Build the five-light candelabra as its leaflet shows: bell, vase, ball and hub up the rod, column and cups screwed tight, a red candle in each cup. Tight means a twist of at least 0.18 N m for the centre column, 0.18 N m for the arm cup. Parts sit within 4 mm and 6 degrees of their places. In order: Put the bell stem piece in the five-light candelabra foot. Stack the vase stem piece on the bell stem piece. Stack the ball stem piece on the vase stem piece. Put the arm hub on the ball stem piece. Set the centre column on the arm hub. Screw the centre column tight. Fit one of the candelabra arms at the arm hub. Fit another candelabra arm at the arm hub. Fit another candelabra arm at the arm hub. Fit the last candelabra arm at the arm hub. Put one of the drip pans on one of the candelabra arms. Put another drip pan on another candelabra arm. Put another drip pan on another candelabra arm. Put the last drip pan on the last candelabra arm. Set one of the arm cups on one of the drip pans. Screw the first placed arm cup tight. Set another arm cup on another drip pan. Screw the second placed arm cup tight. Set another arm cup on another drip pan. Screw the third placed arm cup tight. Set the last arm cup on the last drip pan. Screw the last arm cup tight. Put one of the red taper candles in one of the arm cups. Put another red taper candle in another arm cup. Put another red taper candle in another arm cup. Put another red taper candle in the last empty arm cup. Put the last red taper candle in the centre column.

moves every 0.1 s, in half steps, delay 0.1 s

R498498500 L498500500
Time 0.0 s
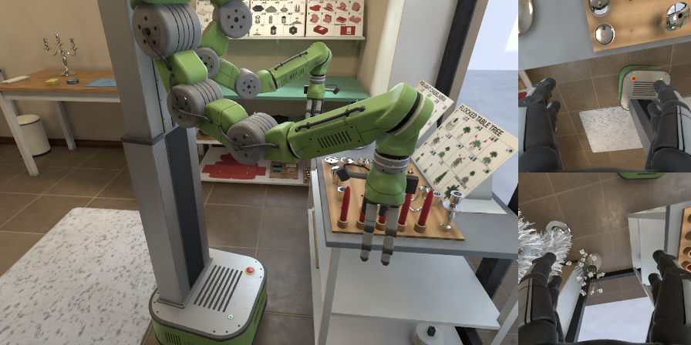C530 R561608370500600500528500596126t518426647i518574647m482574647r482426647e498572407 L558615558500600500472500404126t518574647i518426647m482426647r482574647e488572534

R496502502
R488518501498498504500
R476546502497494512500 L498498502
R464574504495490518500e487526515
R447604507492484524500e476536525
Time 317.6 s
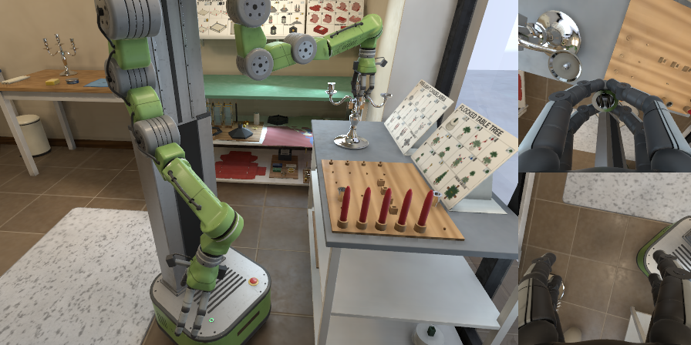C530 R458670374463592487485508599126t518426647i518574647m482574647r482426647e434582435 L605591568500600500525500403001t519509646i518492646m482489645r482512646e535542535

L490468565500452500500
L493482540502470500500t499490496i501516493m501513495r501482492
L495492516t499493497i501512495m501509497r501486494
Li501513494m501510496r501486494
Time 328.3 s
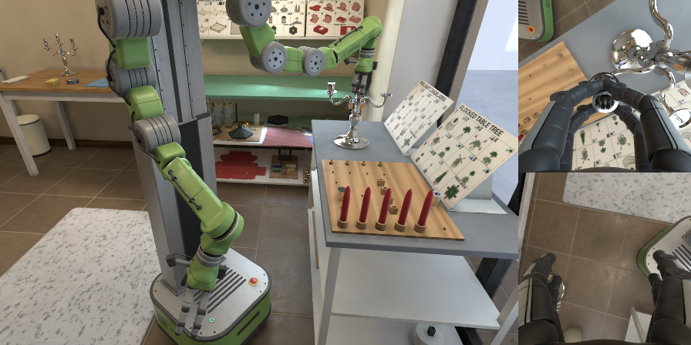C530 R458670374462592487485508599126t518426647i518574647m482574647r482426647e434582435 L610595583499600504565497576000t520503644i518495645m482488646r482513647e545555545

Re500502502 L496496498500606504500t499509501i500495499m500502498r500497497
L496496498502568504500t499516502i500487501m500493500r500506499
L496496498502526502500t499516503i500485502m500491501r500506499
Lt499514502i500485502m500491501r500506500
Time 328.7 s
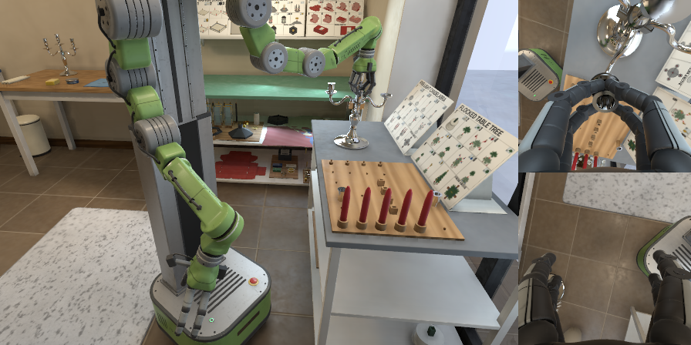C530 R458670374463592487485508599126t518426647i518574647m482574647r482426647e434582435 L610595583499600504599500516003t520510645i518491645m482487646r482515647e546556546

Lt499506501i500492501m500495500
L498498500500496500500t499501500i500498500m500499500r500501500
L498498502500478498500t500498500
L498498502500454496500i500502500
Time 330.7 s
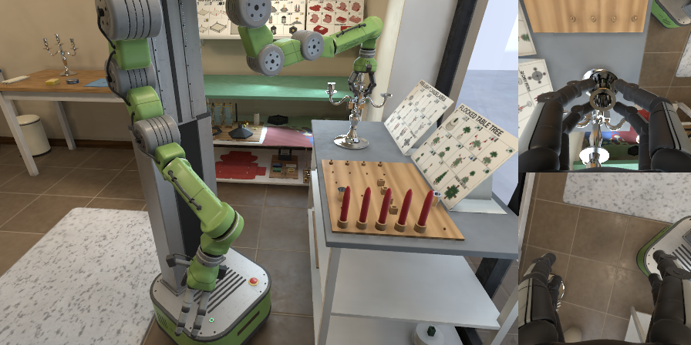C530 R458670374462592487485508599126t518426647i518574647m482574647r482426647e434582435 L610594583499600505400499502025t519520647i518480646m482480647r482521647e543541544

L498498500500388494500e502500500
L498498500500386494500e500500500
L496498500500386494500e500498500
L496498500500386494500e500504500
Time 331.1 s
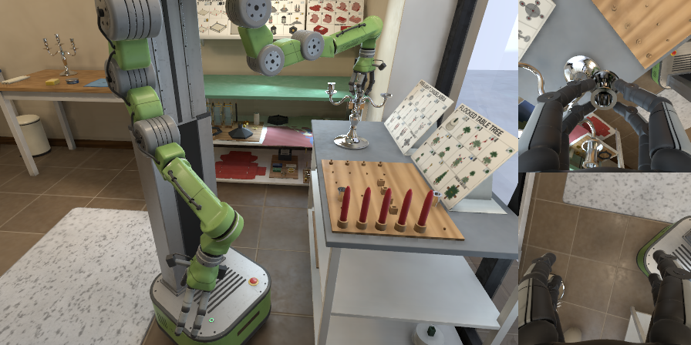C530 R458670374462592487485508599126t518426647i518574647m482574647r482426647e434582435 L610594583499600504430502429025t519520647i518480646m482480647r482521647e543541544

L496498500502386494500
Re500500500 L496498500502386496500t500497500i500502500m500503500r500497500e502504500
L498496500500386496500t500495500i500505500m500505500r500495500
L498498500500398494500t500495500
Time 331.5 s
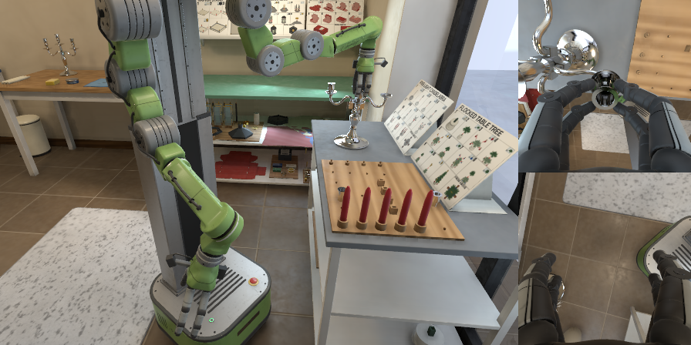C530 R458670374463592487485508599126t518426647i518574647m482574647r482426647e434582435 L610594583499600505504505400024t519520647i518480646m482480647r482520647e543541544

L496498500500454496500t500495500i500505500m500505500r500495500
L496498498500520500500t500495500i500505500m500505500r500495500
L496498500500572504500t500495500i500505500m500505500r500495500
L498498500500600504500t500499500i500505500m500501500r500495500
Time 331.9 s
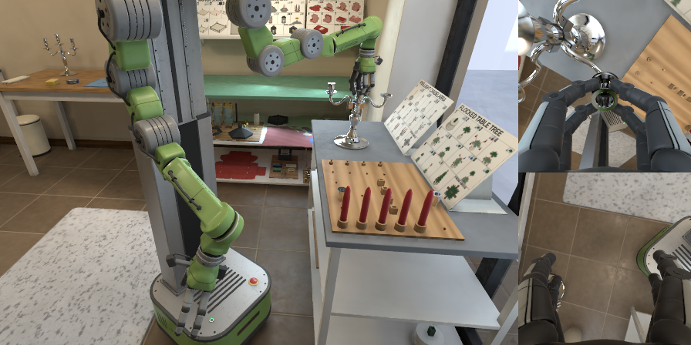C530 R458670374462592487485508599126t518426647i518574647m482574647r482426647e434582435 L610594583499600504538504408013t519514647i518485647m482486647r482515647e542540544

L498498500500612504500t500497499i500503499m500504499r500497499
L498498500500614506500t499492496i500510495m500511495r500489495
L496498500500614506500t499487494i500517492m500518492r500483492
L498498500498612506500t499486493i500519490m500520490r500481490
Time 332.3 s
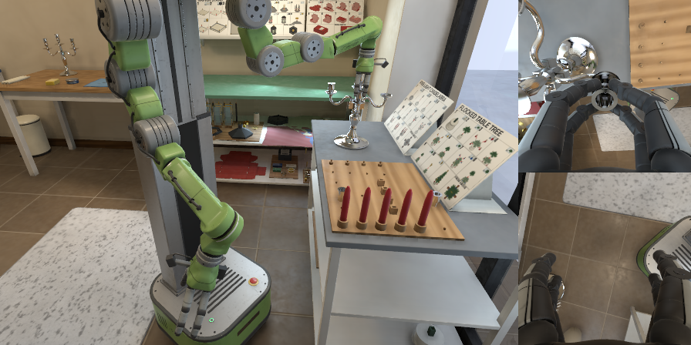C530 R458670374462592487485508599126t518426647i518574647m482574647r482426647e434582435 L610594583499600505455504411007t519511646i518488646m482488646r482512646e543544544

L496498500498614504500i500518491r500482491
L496496498500614504500i500517492
L496496498500614504500m500518492
L498496498500614506500r500483492
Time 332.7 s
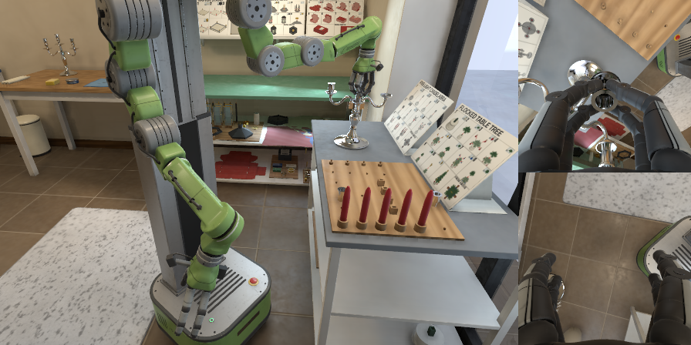C530 R458670374462592487485508599126t518426647i518574647m482574647r482426647e434582435 L610595583499600505407501462003t519509645i518490645m482489645r482510645e543546544

L498496498500612506500
L496496498500614506500
L496496498500614506500
L496496500498614504500
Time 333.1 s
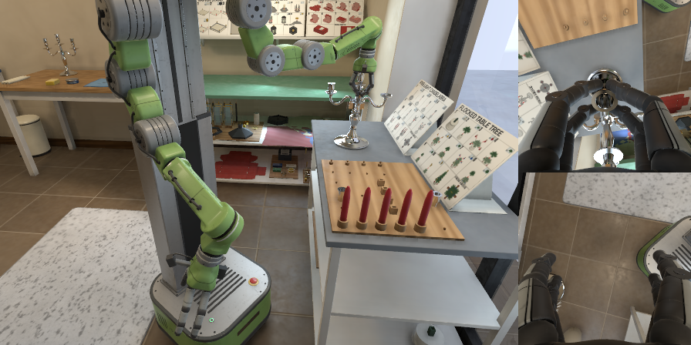C530 R458670374462592487485508599126t518426647i518574647m482574647r482426647e434582435 L610595583499600505409497542003t519509645i518490645m482490646r482510646e544549544

L496496498498614504500
L496496500500612506500
L496498498500614506500
L496498498500614506500
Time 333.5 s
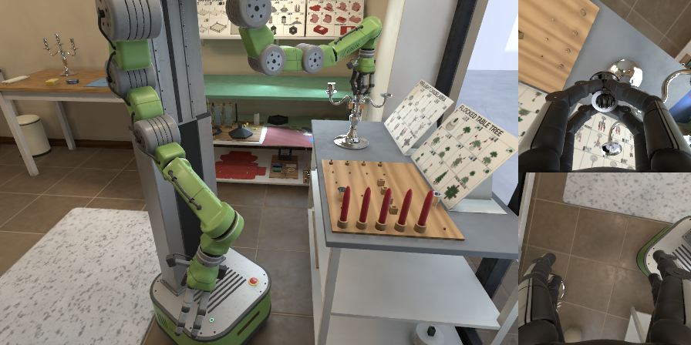C530 R458670374463592487485508599126t518426647i518574647m482574647r482426647e434582435 L610595583499600504469496595003t519509645i518490645m482490645r482511646e545553545

L496496498500614504500
L498496500500614504500e500504500
L498496500500612504500
L496496500500612506500t499490495m500516492e502500500
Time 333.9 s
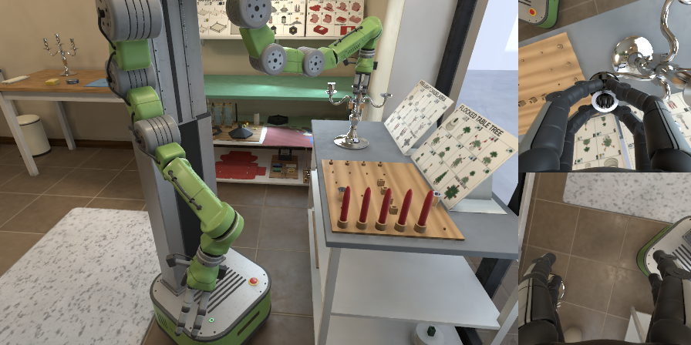C530 R458670374462592487485508599126t518426647i518574647m482574647r482426647e434582435 L610595583499600504549497587003t519509645i518490645m482490645r482511646e545555545

L496496500500614506500t499494497i500510495m500510495r500489495
L496498498500604504500t499504500i500499499m500499499r500500499e502504500
L496496498500546500500t499510501i500491501m500491501r500508501
L496496500502480498500t499511501i500490501m500490501r500509501
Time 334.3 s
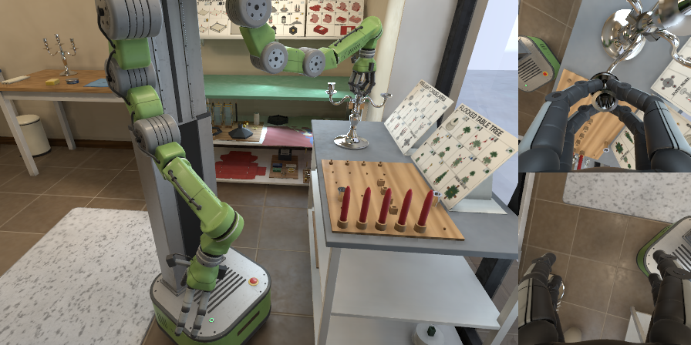C530 R458670374462592487485508599126t518426647i518574647m482574647r482426647e434582435 L610595583499600504596500527005t519510645i518489645m482490645r482511646e546556545

L496498500502428498500t499510501i500490502m500489502r500510501
L496498500500400496500t500504501i500495501m500494501r500506501
L498498500500388494500t500500501i500499500m500499500r500502500
L498498500500386494500t500498500i500501500m500501500r500499500
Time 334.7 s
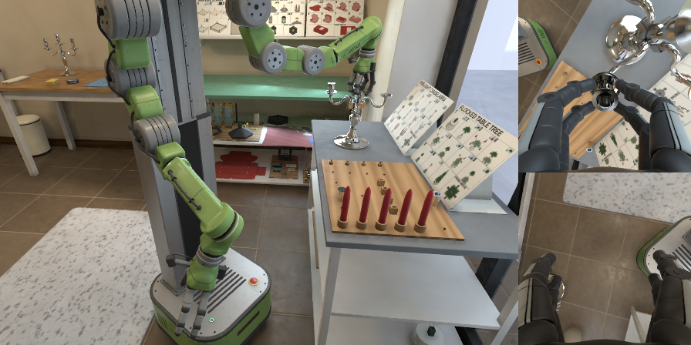C530 R458670374462592487485508599126t518426647i518574647m482574647r482426647e434582435 L610595583499600505580498561027t518522647i518479647m482479647r482521647e545553545

L498498500500386494500
L496498500500386494500
L496498500500386496500
L496498500500388496500
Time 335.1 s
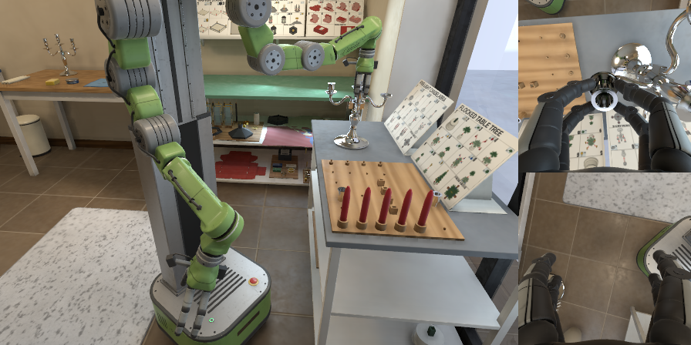C530 R458670374462592487485508599126t518426647i518574647m482574647r482426647e434582435 L610595583499600505509496599024t518520647i518480647m482480647r482520647e544549544

L498496500502388494500e500486498
Re498506502 L498498500502386494500
L498498500500386494500
L496496500500388494500
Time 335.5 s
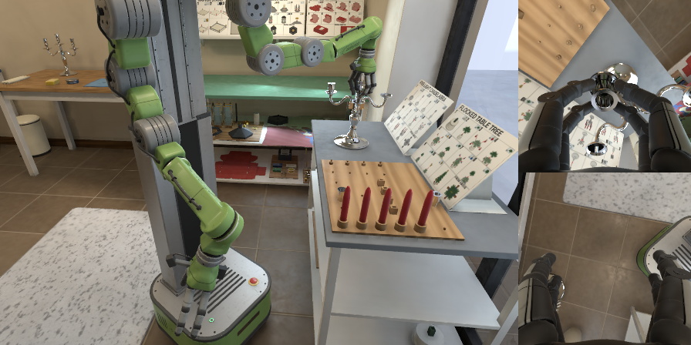C530 R458670374463592487485508599126t518426647i518574647m482574647r482426647e434582435 L610595583499600505434496575024t518520647i518480647m482480647r482520647e543546544

L496496500500388494500e498484500
L496498500500386494500
L498498500500386494500
L498498500500388494500e500488500
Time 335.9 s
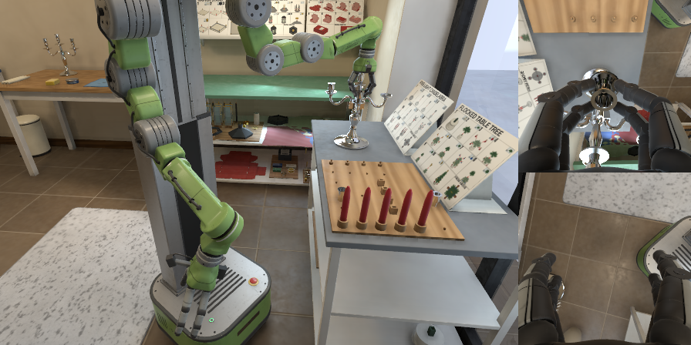C530 R458670374462592487485508599126t518426647i518574647m482574647r482426647e434582435 L610595583499600505400499502024t518520647i518480647m482480647r482520647e543542544

L498498500500388494500e502502500
L496498500500386494500e502504500
L496496500500386494500e502502500
L496496500500386494500e500498500
